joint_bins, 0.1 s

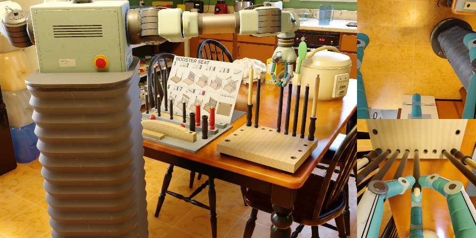R joints 67 97 -77 76 -115 98 103, 277 -713 271, 0 0 -100, 90 43 0, 8, tips 0 -11 146, 10 6 146, -11 6 146. L joints 114 43 -98 91 -114 122 -83, 511 253 465, 0 0 -100, 0 -100 0, 142, tips 0 82 147, 71 -41 147, -71 -41 147. Torso joints 470. Base. Camera -1241 -329 712, 93 2 -36, 2 -100 -2

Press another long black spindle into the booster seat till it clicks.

128 128 127 128 129 126 129 0 128 128 128 128 128 128 128 128 128 128 128 128 128 128 128 128 255 128 128 128 128 128 128 128 128 128 128 128 128 128
